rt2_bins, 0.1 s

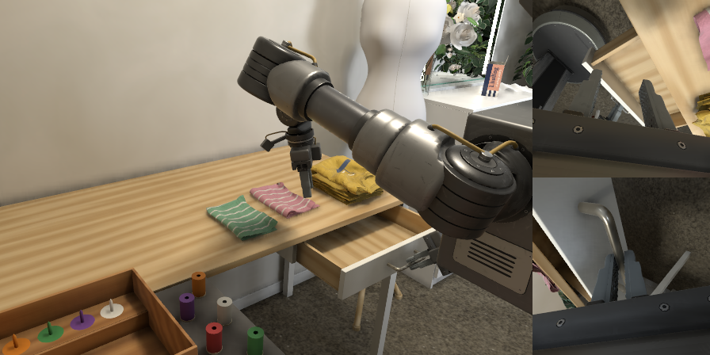R 370 -154 717, 70 20 -68, -70 -1 -72, 10. L 549 95 933, -15 -15 -98, 70 -71 0, 47. Base. Camera -209 811 1392, 73 -56 -39, -60 -80 4

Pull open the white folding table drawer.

0 128 128 128 128 128 128 254 128 128 128 128 128 128 147 128 128 128
